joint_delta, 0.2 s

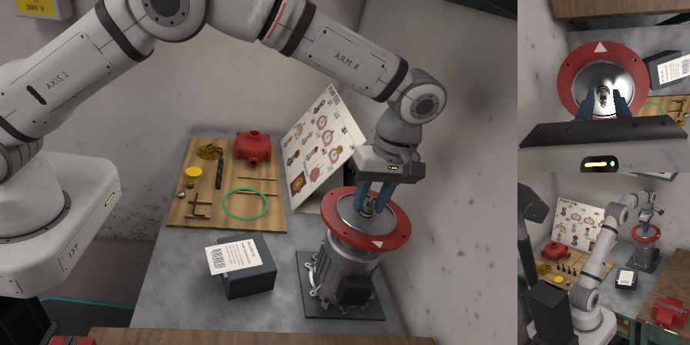R joints -4 46 65 0 69 87, 731 47 255, 0 1 -100, -99 -12 0, 32. Torso joints 476. Base. Camera 507 -429 637, 1 82 -58, 99 7 11

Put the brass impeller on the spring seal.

R500499498500502500500
